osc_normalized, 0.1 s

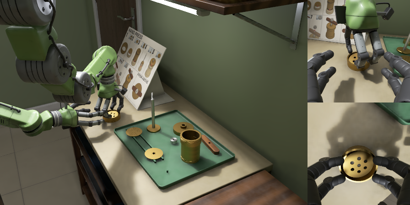R 485 38 23, 0 0 -100, -98 -21 0, 48, tips 19 -32 134, 18 32 132, -18 32 132, -18 -33 133. L 410 53 62, 96 -18 -20, -18 -98 0, 95, tips 18 55 146, 18 -56 147, -18 -55 147, -18 55 147. Base. Camera -255 -856 683, 66 58 -47, 65 -76 -3

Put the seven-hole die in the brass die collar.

[-0.001, 0.000, 0.007, 0.000, 0.000, 0.000, 0.15, 0.000, 0.000, 0.000, 0.000, 0.008, -0.002, 0.000, 0.008, -0.002, 0.000, 0.000, 0.000, 0.000, 0.000, 0.000, 0.000, 0.000, 0.000, -0.51, 0.000, 0.000, 0.000, 0.000, 0.000, 0.000, 0.000, 0.000, 0.000, 0.000, 0.000, 0.000, 0.000, 0.000, 0.000]
